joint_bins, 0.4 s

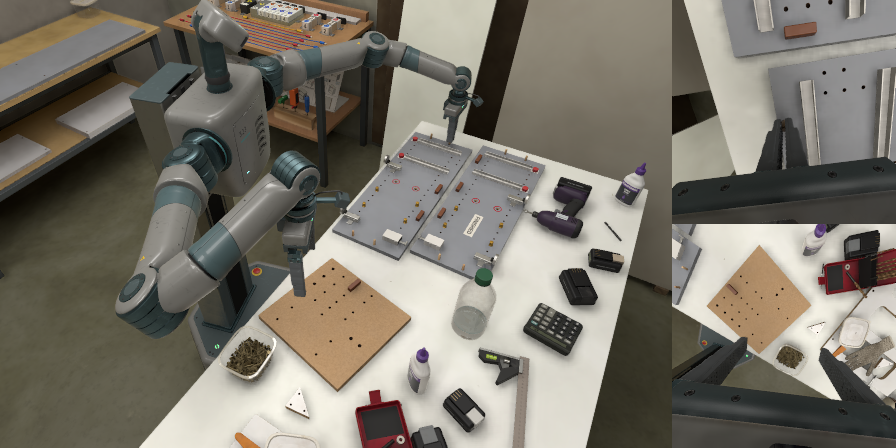R joints 103 71 -71 123 -68 113 -133, 425 -397 1165, 0 -1 -100, 18 -98 1, 122. L joints 85 56 -107 53 101 -72 -20, 658 635 846, 0 0 -100, -26 -97 0, 6. Torso joints 719. Base. Camera 696 -1010 1971, -22 67 -71, 96 29 -2

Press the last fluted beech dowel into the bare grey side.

128 127 128 128 128 128 128 243 124 127 129 125 129 130 126 0 128 128 128 128
